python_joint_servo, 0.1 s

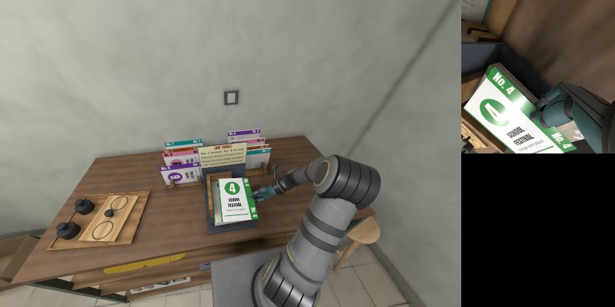R joints 48 29 19 118 36 64 38, 384 -8 92, 5 99 -10, -1 -10 -99, 0, tips 12 36 103, 18 42 105, 2 43 105. Torso joints 576. Base. Camera 22 144 695, 73 -13 -67, -17 -99 0
arm.servo_j([0.843, 0.498, 0.330, 2.064, 0.628, 1.119, 0.671])
arm.gripper.move(0.000)
arm.move_thumb(0.012, 0.036, 0.103)
arm.move_index(0.018, 0.042, 0.105)
arm.move_middle(0.002, 0.043, 0.105)
torso.move(0.576)
base.move(0.000, 0.000, 0.000)

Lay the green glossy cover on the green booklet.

arm.servo_j([0.826, 0.503, 0.329, 2.052, 0.622, 1.103, 0.691])
arm.move_thumb(0.018, 0.070, 0.080)
arm.move_index(0.015, 0.015, 0.087)
arm.move_middle(0.005, 0.030, 0.097)
